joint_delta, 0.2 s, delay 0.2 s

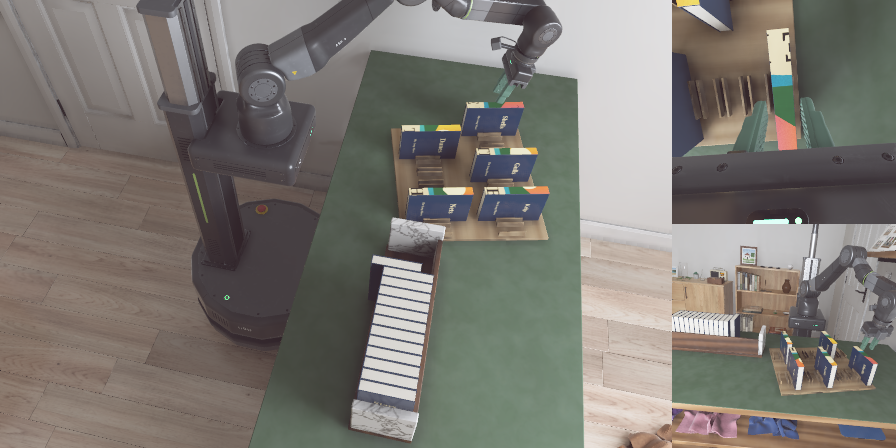R joints -24 65 38 3 92 10, 671 220 159, -27 -6 -96, -24 97 1, 33. Torso joints 504. Base. Camera 531 -1148 1281, -14 59 -80, 97 23 0

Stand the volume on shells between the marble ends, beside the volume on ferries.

R500532517496451499500 B500500500
